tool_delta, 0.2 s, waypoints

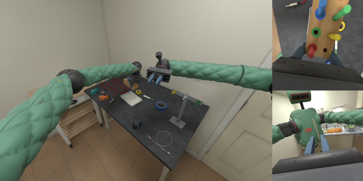R 69 237 385, -41 -3 -91, -91 -1 41, 21. L -16 553 845, -8 99 14, 81 -2 59, 70. Camera 762, 0 58 81, 100 0 0

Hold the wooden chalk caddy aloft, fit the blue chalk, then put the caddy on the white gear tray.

R500500500500500500500 L499508553501502494486
